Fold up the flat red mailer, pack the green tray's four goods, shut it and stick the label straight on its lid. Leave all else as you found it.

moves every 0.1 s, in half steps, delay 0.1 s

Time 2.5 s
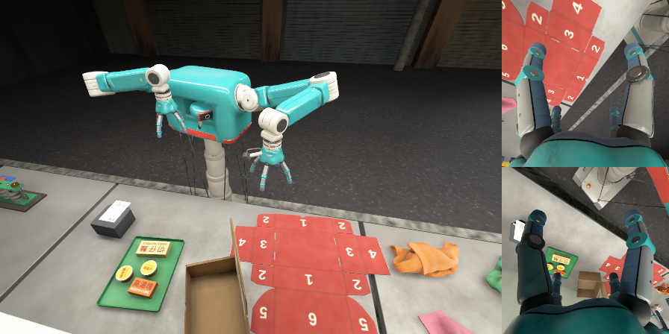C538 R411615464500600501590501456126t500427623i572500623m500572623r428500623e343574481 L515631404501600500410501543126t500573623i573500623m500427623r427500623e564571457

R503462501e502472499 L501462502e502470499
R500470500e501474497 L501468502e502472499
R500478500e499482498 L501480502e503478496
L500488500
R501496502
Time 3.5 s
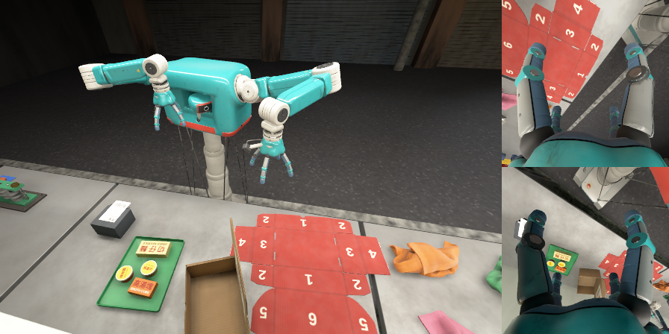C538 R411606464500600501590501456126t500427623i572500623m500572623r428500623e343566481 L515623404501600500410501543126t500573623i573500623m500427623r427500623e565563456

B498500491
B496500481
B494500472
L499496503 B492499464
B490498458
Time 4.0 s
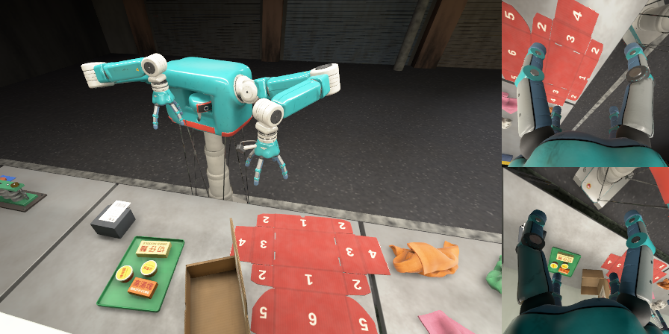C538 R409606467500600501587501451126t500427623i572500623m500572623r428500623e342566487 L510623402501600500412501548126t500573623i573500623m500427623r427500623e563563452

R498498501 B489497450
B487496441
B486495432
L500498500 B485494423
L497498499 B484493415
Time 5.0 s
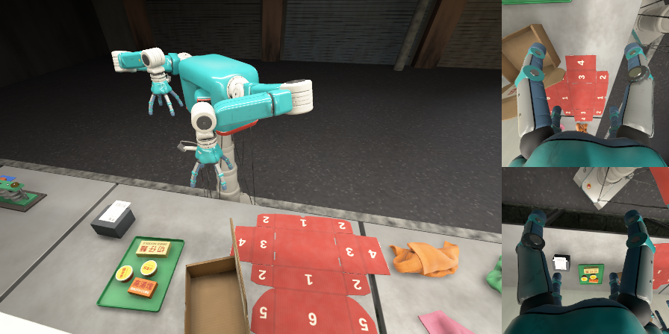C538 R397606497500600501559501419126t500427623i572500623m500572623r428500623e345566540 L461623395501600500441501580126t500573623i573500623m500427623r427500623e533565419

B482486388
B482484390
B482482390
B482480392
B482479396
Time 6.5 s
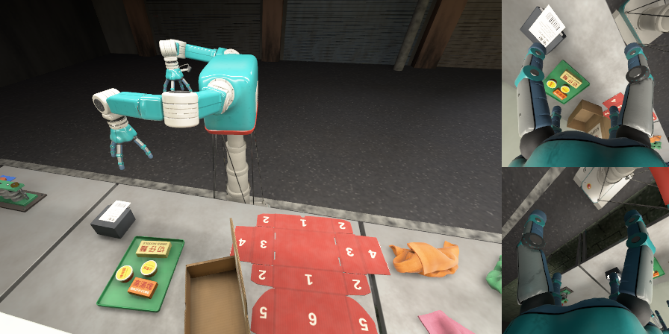C538 R400606544500600501492501400126t500427623i572500623m500572623r428500623e390566613 L382623426500600499508501600126t500573623i573500623m500427623r427500623e449564397

hold
R504496498 L504496498
L504496498
hold
hold
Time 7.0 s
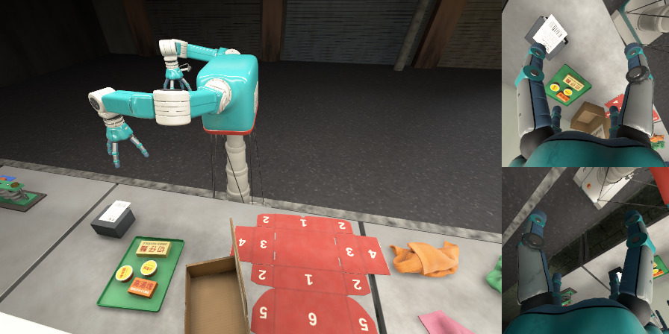C538 R399606546501600501489501401126t500427623i572500623m500572623r428500623e392566616 L379623427501600499510501600126t500573623i573500623m500427623r427500623e444563398

hold
hold
hold
B500500500
B498500500
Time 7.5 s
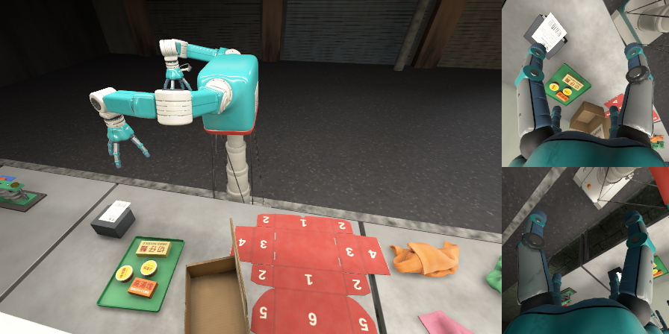C538 R399606546500600501490501401126t500427623i572500623m500572623r428500623e392566615 L379623427501600499510501600126t500573623i573500623m500427623r427500623e445563398

B490500494
B481501492
B475501492
B469501492
B463501492
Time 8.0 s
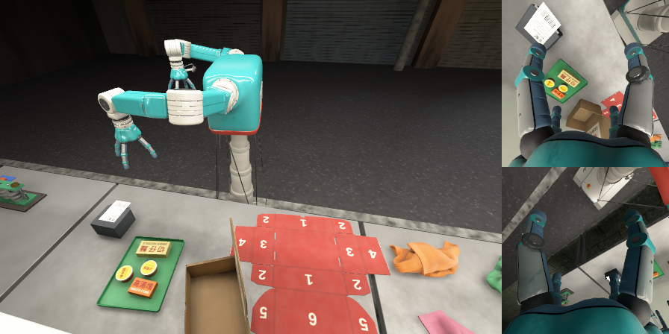C538 R407606544500600501491501400126t500427623i572500623m500572623r428500623e397566614 L389623425501600499508501600126t500573623i573500623m500427623r427500623e453563397

B457501492
B451502492
B446502492
B441502494
B438502495
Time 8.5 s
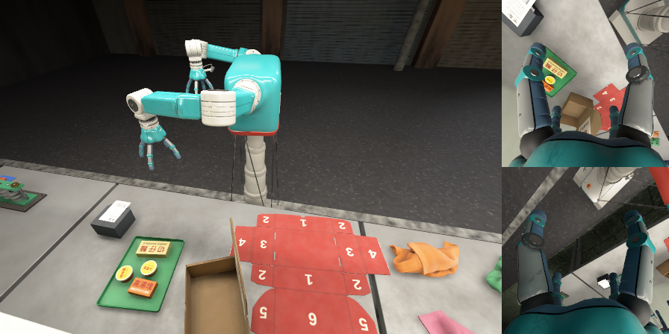C538 R433606542501600501490501400126t500427623i572500623m500572623r428500623e422566612 L414623424501600499509501600126t500573623i573500623m500427623r427500623e476563395

B434502496
B432502498
B430501499
B428501500
B428501500
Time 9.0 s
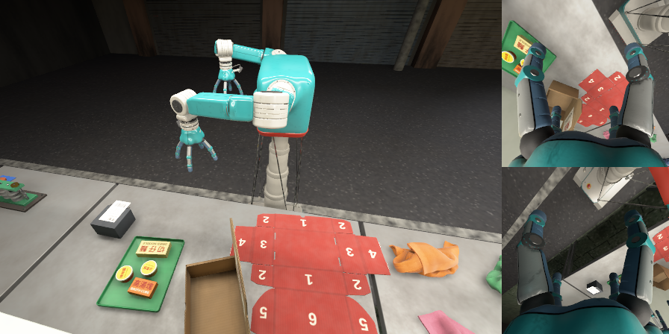C538 R470606539501600501490501401126t500427623i572500623m500572623r428500623e459566609 L450623421501600499510501600126t500573623i573500623m500427623r427500623e511563392

B429501500
B431501500
B434501500
B437501501
B440501501
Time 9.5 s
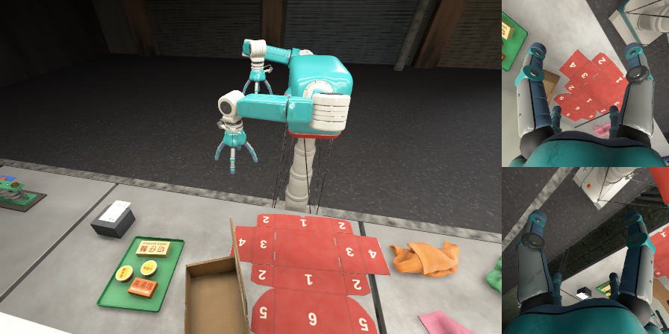C538 R508606536500600501489501401126t500427623i572500623m500572623r428500623e497566606 L487623417501600499510501599126t500573623i573500623m500427623r427500623e549563388

B444501501
B450501501
B456501502
B461500502
B468500502
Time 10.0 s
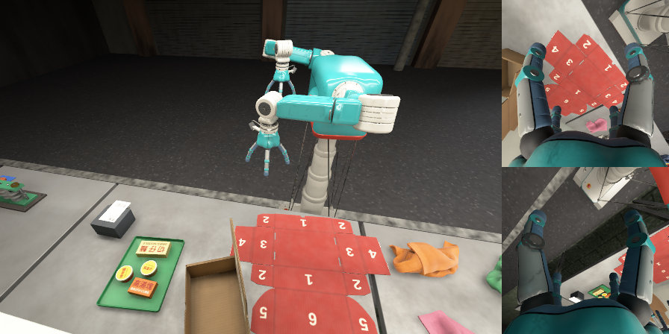C538 R535606533500600501489501401126t500427623i572500623m500572623r428500623e526566603 L514623415500600499510501599126t500573623i573500623m500427623r427500623e577563385

B476500502
B483500502
B491500502
hold
hold
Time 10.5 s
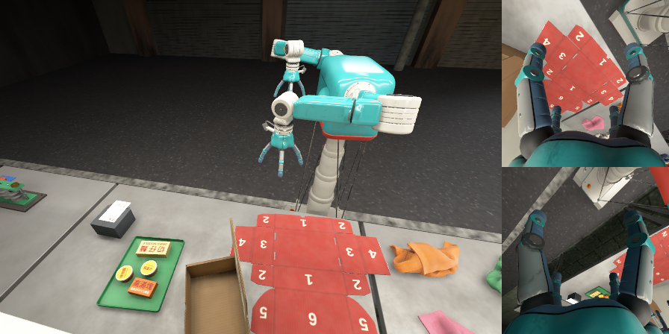C538 R545606532500600501489501401126t500427623i572500623m500572623r428500623e538566602 L524623414500600499510501599126t500573623i573500623m500427623r427500623e589563384

hold
hold
hold
hold
hold
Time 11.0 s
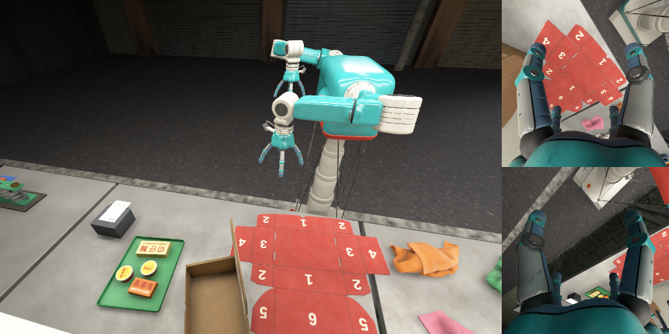C538 R545606532500600501490501401126t500427623i572500623m500572623r428500623e538566601 L525623413501600499510501600126t500573623i573500623m500427623r427500623e590563384

hold
hold
hold
B501500503
B502500508
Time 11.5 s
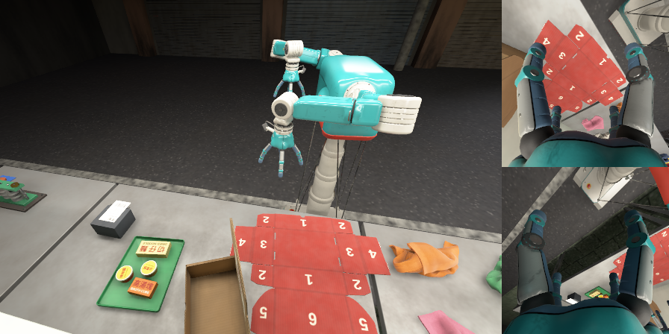C538 R545606532500600501490501401126t500427623i572500623m500572623r428500623e538566601 L524623413501600499510501600126t500573623i573500623m500427623r427500623e590563384

B503500516
B504501523
B505501529
L504498498 B507503534
B509503540
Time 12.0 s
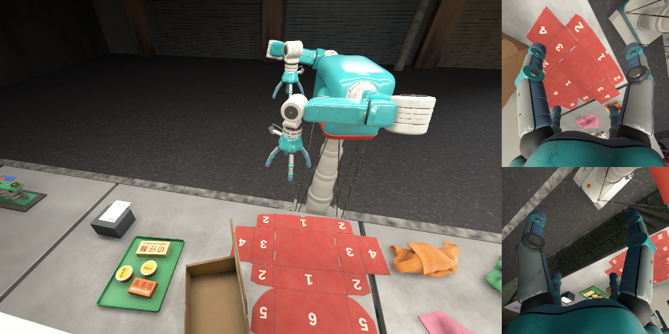C538 R543606527500600501497501400126t500427623i572500623m500572623r428500623e531566597 L532623407500600499502501600126t500573623i573500623m500427623r427500623e598563384

R499498498 B510504545
B510505547
R502498499 B511507550
B513509554
B514511558
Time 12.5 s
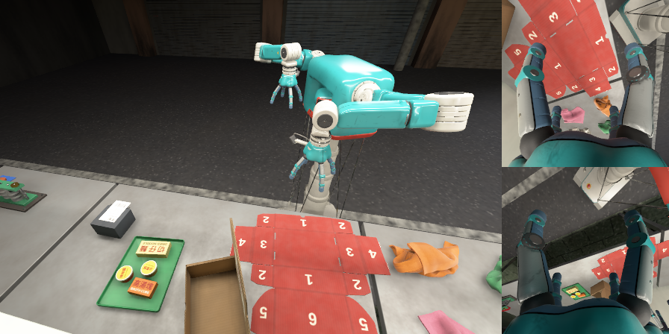C538 R539606513500600501518501402126t500427623i572500623m500572623r428500623e514566580 L553623394501600499481501598126t500573623i573500623m500427623r427500623e620562384

B515512560
L502498499 B517514559
B518517558
B520518560
B520519563
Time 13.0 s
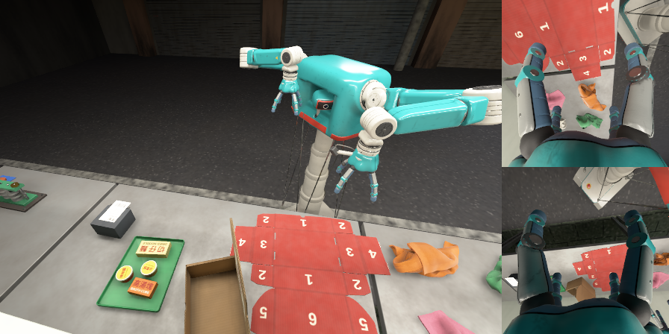C538 R537606496500600501543501410126t500427623i572500623m500572623r428500623e495566551 L581623384501600499457501590126t500573623i573500623m500427623r427500623e652562393

B520521565
B520523563
B520526563
B519527563
R502498499 B519529564
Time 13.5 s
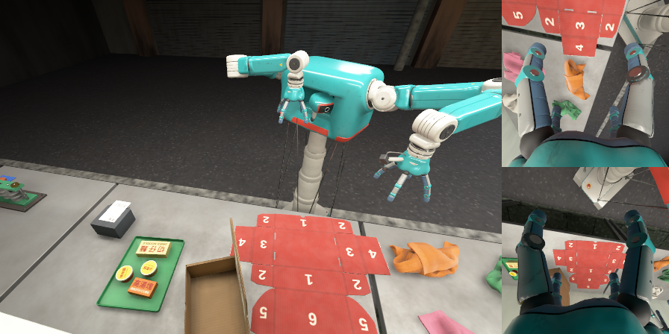C538 R540606471500600501570501429126t500427623i572500623m500572623r428500623e482566513 L619623380501600500429501570126t500573623i573500623m500427623r427500623e680562411

B518531561
L502498499 B517534558
B516535556
B515537553
B514539549
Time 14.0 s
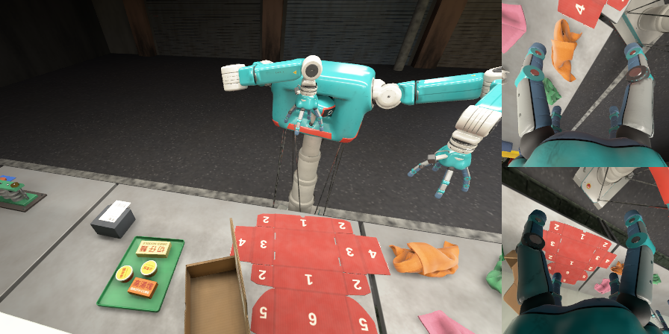C538 R549606451500600501588501453126t500427623i572500623m500572623r428500623e481566474 L651623388501600500411501546126t500573623i573500623m500427623r427500623e701561436

B513541545
B512543541
L500498500 B510544536
B508546531
L500498500 B507548525
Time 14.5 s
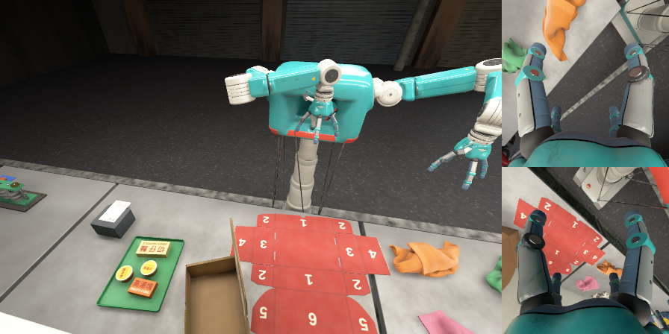C538 R559606437500600501597501475126t500427623i572500623m500572623r428500623e489566443 L673623399501600500403501525126t500573623i573500623m500427623r427500623e711561458

B506549518
L499498498 B504551512
B503552506
B502553500
B501554494
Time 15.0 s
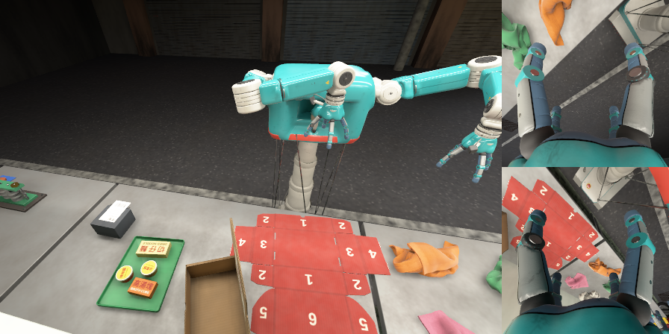C538 R566606431499600501599501486126t500427623i572500623m500572623r428500623e496566426 L684623407501600501401501513126t500573623i573500623m500427623r427500623e714562472

L499496503 B500553498
hold
hold
hold
hold
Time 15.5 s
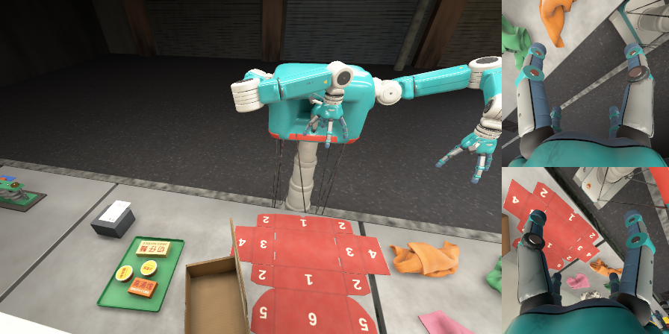C538 R566606432499600501599501485126t500427623i572500623m500572623r428500623e495566428 L683623407501600501401501514126t500573623i573500623m500427623r427500623e714563470

hold
hold
hold
hold
hold
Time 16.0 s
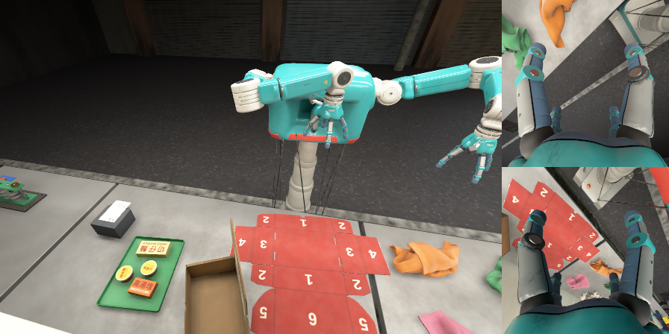C538 R565606431499600501599501485126t500427623i572500623m500572623r428500623e495566428 L682623405501600501401501515126t500573623i573500623m500427623r427500623e714562470

R502500499499500498500 L498498501499500503500 B500500500
R505518479501500488500 L479504486497496515500
R512538462499500478500 L457512475492490532500
R505564427497504465500 L424514445489486551500
R497586404494506458500 L401512424488480567500
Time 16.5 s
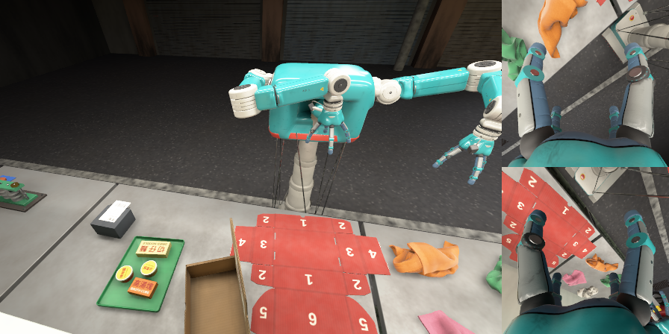C538 R567612426511599500598489485126t500427623i572500623m500572623r428500623e493572427 L676625403484599496402485510126t500573623i573500623m500427623r427500623e715566471

R491596405486508460500 L400500422486472575500
R485596415480510466500 L412486429487466577500
R470598423475510475500 L426476424491462577500e491590480
R457604423473512483500 L433472411495458580500e483588473
R443604431472512490500 L444472398501454579500e474594473
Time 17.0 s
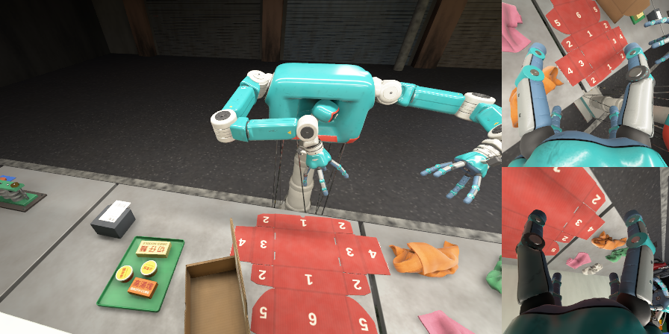C538 R561640401540590482588457481126t500427623i572500623m500572623r428500623e474597433 L649622379428564474436424490126t500573623i573500623m500427623r427500623e715592460

R432602443471512497500 L457476398504450577500
R425600456467510506500 L472480400510448574500
R417600467466510513500 L485494399515446571500
R408594476466508520500 L494514399523446569500
R400590483464504530500 L498534402530446566500
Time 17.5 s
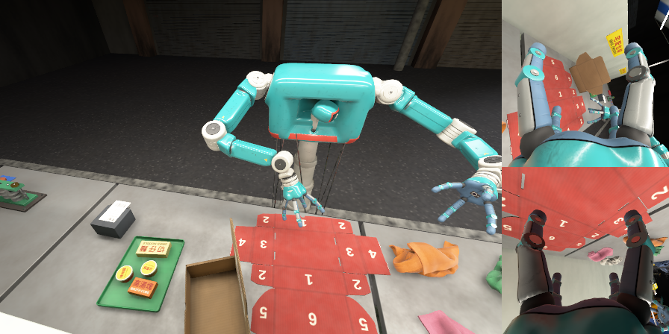C538 R541669387533582453589456486126t500427623i572500623m500572623r428500623e462614445 L639618349422513438511406467126t500573623i573500623m500427623r427500623e705616451

R392580489457498543500 L498556411537444562500
R392564494456492553500 L495576421543446559500
R415534493461490550500e481516528 L485596438546450553500
R446510488469490539500e490506512 L477612453550454544500
R475512491481494524500 L473618471553458535500
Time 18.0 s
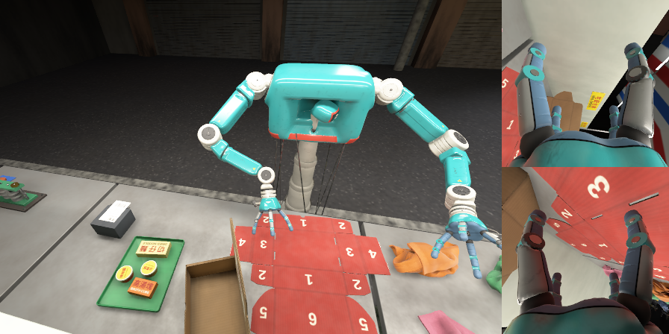C538 R514685384506568427600493501126t500427623i572500623m500572623r428500623e454623457 L637638327456509411573445459126t500573623i573500623m500427623r427500623e693623440

R493528499 L467618488553464531500
R501534502 L454614506552470525500
R501532502 L444612518551474520500
R501520502 L438606528551478519500
L436596538549482515500
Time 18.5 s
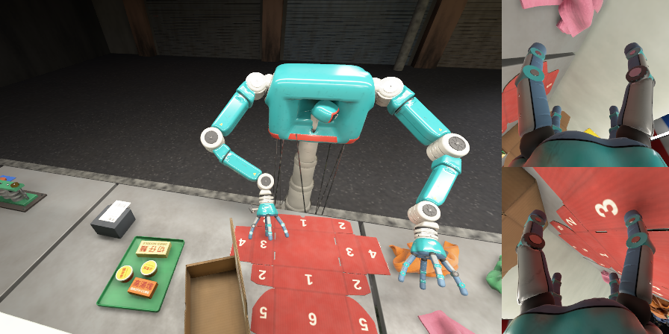C538 R512693383502564423600500503126t500427623i572500623m500572623r428500623e456627459 L626671326478544413594485468126t500573623i573500623m500427623r427500623e680618426

L445572538540486511500
L458550531529490507500
L478540518515496503500
L493536508
L500538504
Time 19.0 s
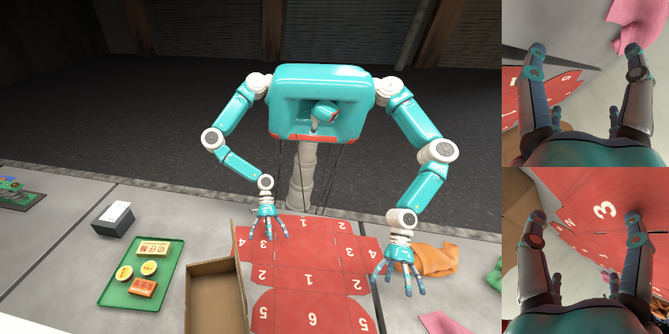C538 R512693383502564423600500503126t500427623i572500623m500572623r428500623e456628459 L615689333481564425597500476126t500573623i573500623m500427623r427500623e668620420

L501532502500500500500
L500518500
hold
Li504500499
Li505500498
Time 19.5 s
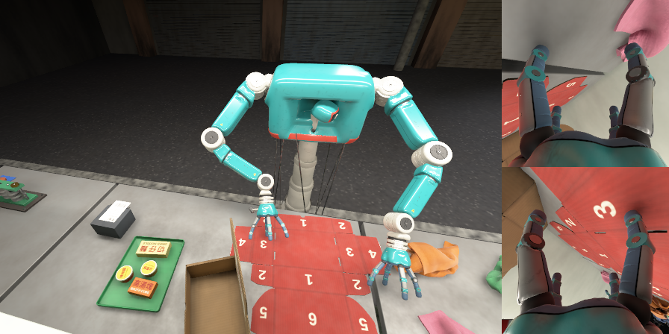C538 R512693383502564423600500503126t500427623i572500623m500572623r428500623e456628459 L615694333481565426597500475126t500573623i569500624m500427623r427500623e665624421

hold
Li506500498
R500496500 L500506500i507500497
hold
Li508500497
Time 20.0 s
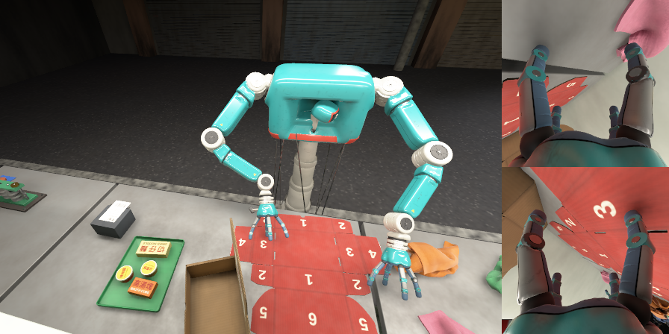C538 R512693383502564423600500503126t500427623i572500623m500572623r428500623e456628459 L615694333482565426597500476126t500573623i569500624m500427623r427500623e665623421

Li509500497
Li509500496
Li510500496
R500502500 L501506506i510500495
R500508500 L503504519i510500495
